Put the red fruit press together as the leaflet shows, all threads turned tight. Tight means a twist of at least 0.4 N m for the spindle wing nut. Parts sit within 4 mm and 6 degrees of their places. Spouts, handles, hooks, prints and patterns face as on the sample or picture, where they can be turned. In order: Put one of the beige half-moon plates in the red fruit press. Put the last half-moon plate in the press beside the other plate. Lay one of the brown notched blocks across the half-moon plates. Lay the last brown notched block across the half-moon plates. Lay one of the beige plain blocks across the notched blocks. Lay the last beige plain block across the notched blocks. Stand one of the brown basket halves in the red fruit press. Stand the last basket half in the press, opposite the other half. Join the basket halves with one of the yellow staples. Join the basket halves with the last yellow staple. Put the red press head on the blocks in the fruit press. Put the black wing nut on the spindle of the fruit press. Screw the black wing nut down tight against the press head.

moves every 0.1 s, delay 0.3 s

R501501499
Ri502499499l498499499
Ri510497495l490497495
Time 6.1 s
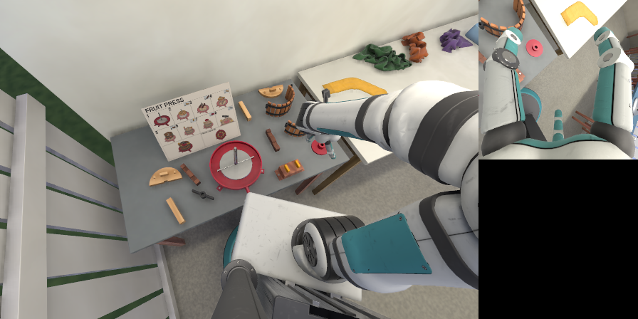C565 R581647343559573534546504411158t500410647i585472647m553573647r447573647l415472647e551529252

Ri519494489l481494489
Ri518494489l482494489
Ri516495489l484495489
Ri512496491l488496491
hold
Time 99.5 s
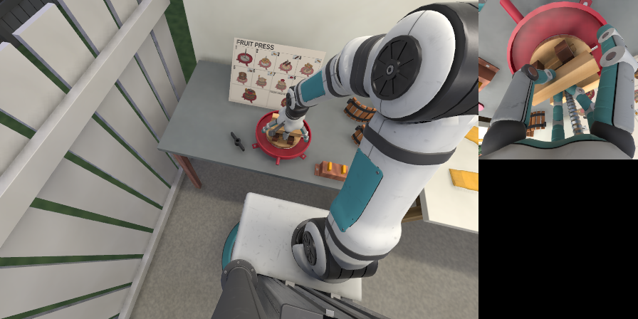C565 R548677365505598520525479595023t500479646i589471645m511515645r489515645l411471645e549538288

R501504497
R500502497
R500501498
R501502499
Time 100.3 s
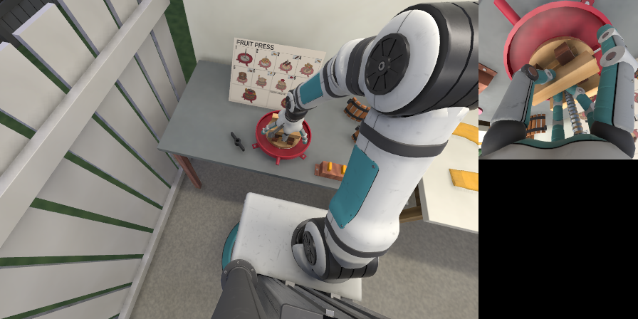C565 R548681365505598520526479594023t500480646i589471645m511515646r488515646l411471645e549539291

R500501499t500513493m502492498r501494498
Rt500505498m501497499r500497499
Rt500499500m500500499r499500500
Rm500500499r499500500
R501501499m501501500
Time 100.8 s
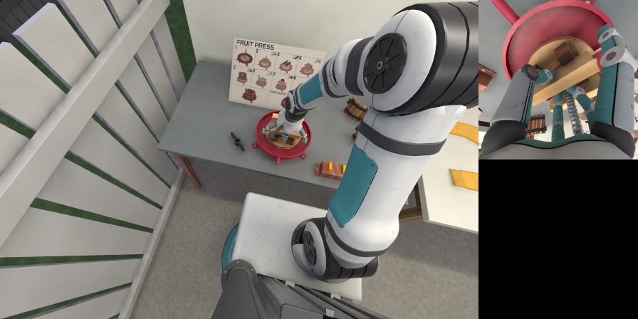C565 R548681366505598520526479594023t500480646i589471645m511515646r488515646l411471645e549540292

Rt500500499r499501499
Rt500498499i502499499m503503500r497503499l498499499
Rt500494499i509497495m505507500r495506500l491497495
Rt500494500i513496493r495506501l485495491
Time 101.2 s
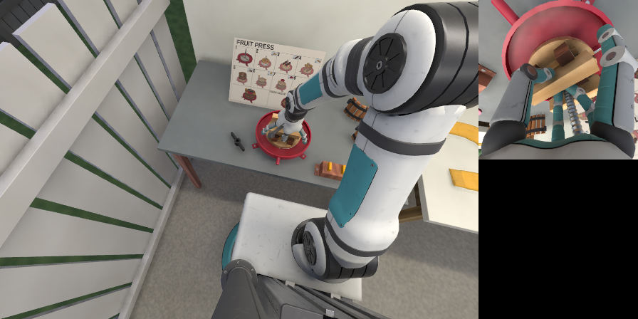C565 R548682366505598521526479594026t500477647i589471645m512516646r488516646l411471645e549540292

Rt500496501i517495490m503504501r497504501l484495490
R501500499i512496492m501502501r499502501l486495490
R501496499i510496492l491497493
R500491499i507498494l494498495
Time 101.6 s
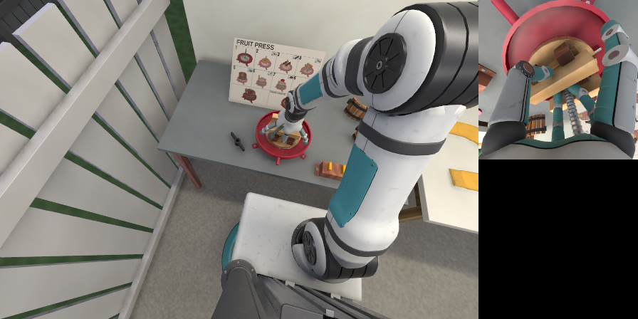C565 R548682366505598521526479594038t500472646i596469641m516521646r484521646l404469641e549540292

R500485499l496499497
R501481499t500502500i503499497m499499500r501499500
R501478499t500506500m497496500r503496500l499500499
R501476499
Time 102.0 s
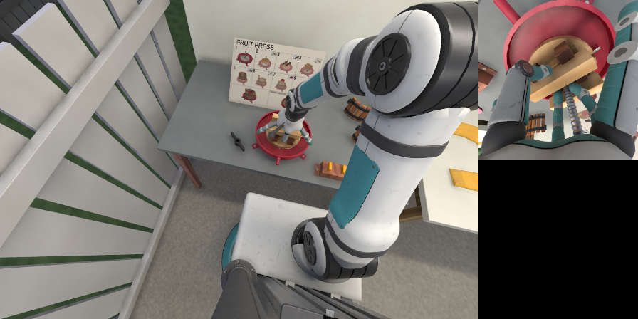C565 R548679365505598520526479594042t500471647i610464632m517523647r483523647l390464631e549539290

R500468499t500503499m499498499r501498499
R501459499t500507496i497501503m496494497r504494497l500499500
R502454499500501500500t500501500i500500501m499499500r501499500l497499497
R505454500500503501500t500499501l497499497
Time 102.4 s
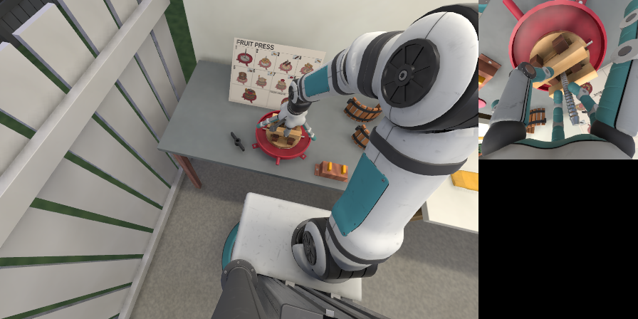C565 R548670366505598520526479594034t500476647i613463629m515521647r485520647l389464631e549536283

R514462503501509502500l498500498
R524474506502516502500i500500499
R535486510502523503500
R544495513503529504500i503499497
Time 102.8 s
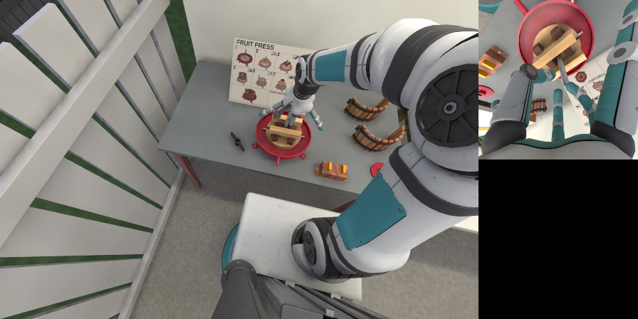C565 R549650366505598521528479594029t500478646i612463630m513518646r487518646l388463630e550531270

R549499514504533504500
R550500514505534504500i504499496
R550501514505533505500i503499497
R550501514506533505500
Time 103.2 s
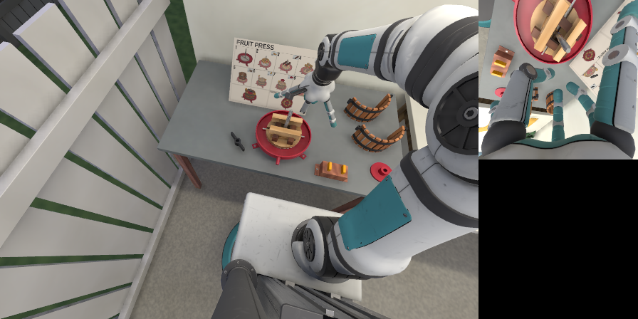C565 R564642370507597522558478578030t500477647i610464632m514519646r486519646l387464629e552531269

R550501514506533505500
R550500513507533505500
R550500513507533505500
R549501513507533506500
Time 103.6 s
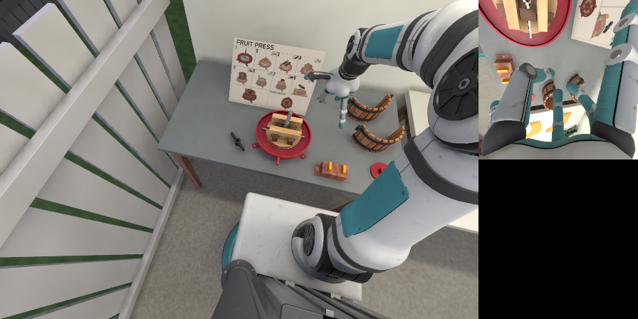C565 R586642377511596524591480537030t500477647i611464631m514519646r486519646l387464629e557533275

R549502514507532506500
R548504514507531506500
R546510513506530506500
R544517512504529506500
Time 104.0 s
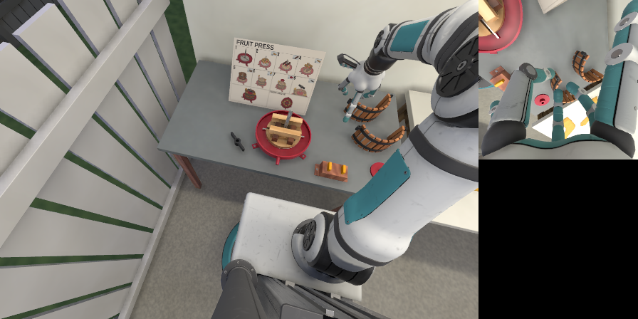C565 R608642383516595527598488486030t500477647i612464630m514519646r486519646l387464629e564537283

R541525511502528506500
R539531511500526506500
R538533511500525505500
R537533511500526504500
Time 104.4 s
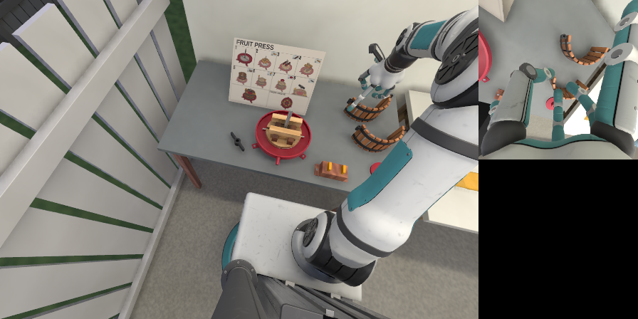C565 R629646390519595526582500442030t500477647i612464630m514519646r486519646l387464629e573544292

R537533510499526504500
R536534510500525503500
R532533509500522502500
R527529508500518502500
